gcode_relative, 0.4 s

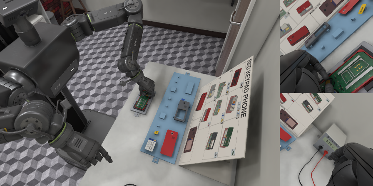R 474 -287 239, 0 0 -100, 100 0 0, 61, tips 13 -11 103, 13 89 104, 5 37 63, -9 34 56, -18 33 50. L 479 117 18, 0 0 -100, -100 3 0, 4, tips 15 -26 90, 15 -49 92, 6 -37 59, -8 -34 52, -18 -33 47. Camera 702 -399 760, -28 55 -78, 93 37 -7

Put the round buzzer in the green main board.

T1 G91 G1 X0.0 Y0.0 Z0.0 A0.0 B0.0 C0.0 S61.1
T2 G91 G1 X0.0 Y0.0 Z0.0 A0.0 B0.0 C0.0 S2.3
T2 M100 (thumb) -0.6 1.3 0.7
T2 M100 (index) -0.2 -1.3 0.0
